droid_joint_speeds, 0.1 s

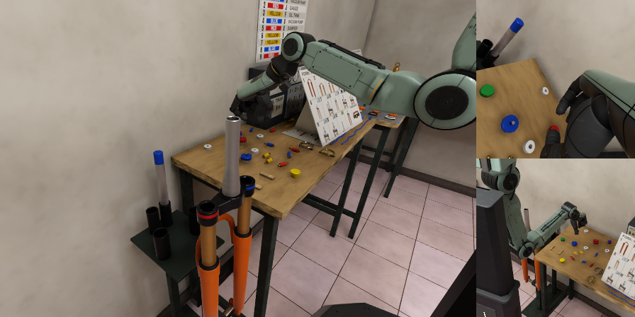R joints 22 3 102 6 -67 -33, 576 -177 338, 2 -26 -97, 100 10 -1, 16, tips 22 31 128, 23 80 130, 8 52 89, -13 48 80. Torso joints 820. Base. Camera 300 551 622, 35 -80 -48, -91 -42 3

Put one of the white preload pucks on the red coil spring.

[0.36, 0.27, -0.69, 0.20, 0.41, -0.35, 0.86, 0.000, 0.000, 0.000, 0.002, 0.009, -0.002, 0.000, 0.000, 0.000, 0.000, 0.001, 0.015, 0.000, 0.000, 0.000, 0.00]
